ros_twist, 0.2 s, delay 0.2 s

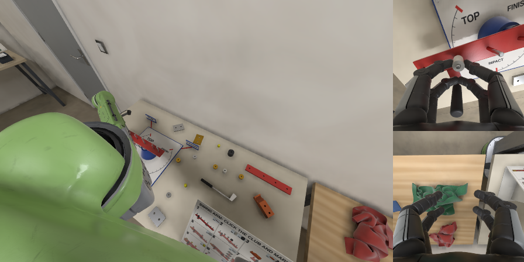R 111 -548 243, 0 0 -100, 0 100 0, 60, tips 18 -38 146, 18 38 146, -18 38 146, -18 -38 146. L 330 696 154, -1 -1 -100, -35 -94 1, 15, tips 18 15 146, 18 -16 146, -18 -6 142, -18 6 142. Base. Camera 96 40 867, 52 31 -79, 51 -86 0

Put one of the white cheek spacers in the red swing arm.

right_twist: {linear: {x: 0.000, y: 0.000, z: 0.000}, angular: {x: 0.00, y: 0.00, z: 0.00}}
right_gripper: {position: 0.060}
right_thumb: {thumb_x: 0.000, thumb_y: 0.000, thumb_z: 0.000}
right_index: {index_x: 0.000, index_y: 0.000, index_z: 0.000}
right_middle: {middle_x: 0.000, middle_y: 0.000, middle_z: 0.000}
right_ring: {ring_x: 0.000, ring_y: 0.000, ring_z: 0.000}
left_twist: {linear: {x: 0.001, y: 0.001, z: -0.026}, angular: {x: 0.00, y: 0.00, z: 0.00}}
left_gripper: {position: 0.000}
left_thumb: {thumb_x: 0.000, thumb_y: 0.000, thumb_z: 0.000}
left_index: {index_x: 0.000, index_y: 0.000, index_z: 0.000}
left_middle: {middle_x: 0.000, middle_y: 0.000, middle_z: 0.000}
left_ring: {ring_x: 0.000, ring_y: 0.000, ring_z: 0.000}
cmd_vel: {linear: {x: 0.000, y: 0.000}, angular: {z: 0.00}}
